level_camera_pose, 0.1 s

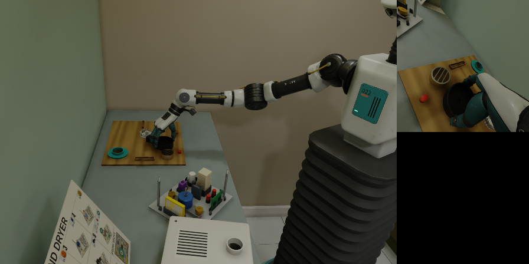R -100 722 1205, 0 100 0, -82 0 -57, 79, tips 15 2 125, 24 96 126, 6 96 125, -9 40 58, -21 39 53. Base. Camera 761, 4 48 88, 100 -8 0
R475681551500600500418500443079t500500500i500500500m500500500r500500500l500500500 B500500500

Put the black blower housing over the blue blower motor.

R475676551500600500418500443064t502537497i499482501m500482499r499501498l500501499
